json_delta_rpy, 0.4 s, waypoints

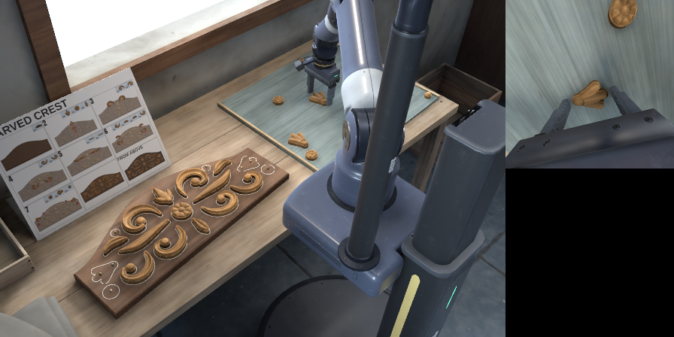R 497 -342 31, -1 0 -100, 100 -5 -1, 78. Base. Camera -435 801 1136, 53 -48 -70, -67 -74 0

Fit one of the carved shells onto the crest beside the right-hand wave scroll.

{"arm": {"position": {"x": 0.1, "y": 0.2, "z": -7.7}, "rotation": {"roll": -0.1, "pitch": -0.1, "yaw": -0.2}}, "base": {"forward": 0.1, "left": -0.2, "turn_left": 0.0}}
